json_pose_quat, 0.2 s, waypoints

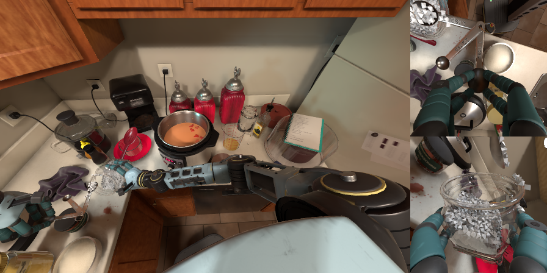R 512 204 121, 58 77 -27, 52 -9 85, 104, tips 18 -59 132, 19 61 131, -19 58 132, -19 -56 131. L 394 376 215, -7 1 -100, -99 12 7, 13, tips 19 14 131, 19 -15 131, -19 -16 131, -19 15 131. Base. Head -25 49. Camera 126 -29 679, 59 -28 -76, -42 -91 0
{"right": {"position": [0.512, 0.204, 0.121], "rotation": [0.046, 0.430, 0.671, 0.602], "gripper": 0.104, "thumb": [0.018, -0.059, 0.132], "index": [0.019, 0.061, 0.131], "middle": [-0.019, 0.058, 0.132], "ring": [-0.019, -0.056, 0.131]}, "left": {"position": [0.394, 0.376, 0.215], "rotation": [0.022, 0.662, -0.749, -0.025], "gripper": 0.013, "thumb": [0.019, 0.014, 0.131], "index": [0.019, -0.015, 0.131], "middle": [-0.019, -0.016, 0.131], "ring": [-0.019, 0.015, 0.131]}, "base": [0.000, 0.000, 0.000], "head": [-0.433, 0.859]}

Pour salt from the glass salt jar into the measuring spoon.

{"right": {"position": [0.511, 0.204, 0.123], "rotation": [0.048, 0.428, 0.670, 0.605], "gripper": 0.089, "thumb": [0.018, -0.033, 0.136], "index": [0.019, 0.009, 0.128], "middle": [-0.019, 0.009, 0.128], "ring": [-0.019, -0.008, 0.127]}, "left": {"position": [0.394, 0.376, 0.216], "rotation": [0.022, 0.662, -0.749, -0.024], "gripper": 0.000, "thumb": [0.018, 0.003, 0.126], "index": [0.019, 0.003, 0.123], "middle": [-0.019, 0.003, 0.123], "ring": [-0.019, -0.003, 0.123]}}
